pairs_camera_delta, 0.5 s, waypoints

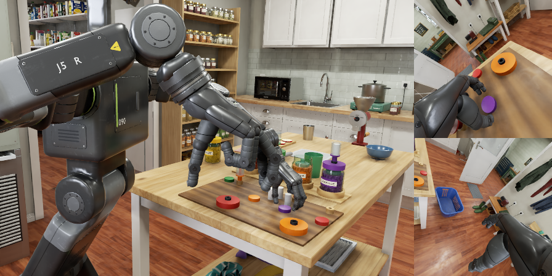R 32 60 496, -3 98 22, 100 3 1, 91, tips 15 -6 124, 24 100 125, 6 100 125, -10 41 66, -21 39 60. L 262 217 1126, -3 98 21, -75 -17 64, 56, tips 15 -12 124, 24 -82 125, 7 -83 125, -10 -40 66, -21 -39 59. Base. Camera 480, 3 -98 -21

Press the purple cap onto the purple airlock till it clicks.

R: grip=+1 thumb thumb_x=+0 thumb_y=+0 thumb_z=+0 index index_x=+0 index_y=+0 index_z=+0 middle middle_x=+0 middle_y=+0 middle_z=+0 ring ring_x=+0 ring_y=+0 ring_z=+0 little little_x=+0 little_y=+0 little_z=+0 | L: position x=-1 y=+11 z=+2 rotation rx=-0.1 ry=-0.1 rz=-0.1 grip=+1 thumb thumb_x=+0 thumb_y=+1 thumb_z=+0 index index_x=+0 index_y=+0 index_z=+0 middle middle_x=+0 middle_y=+0 middle_z=+0 ring ring_x=+0 ring_y=+0 ring_z=+0 little little_x=+0 little_y=+0 little_z=+0 | base forward=+0 left=+0 turn_left=+0.0
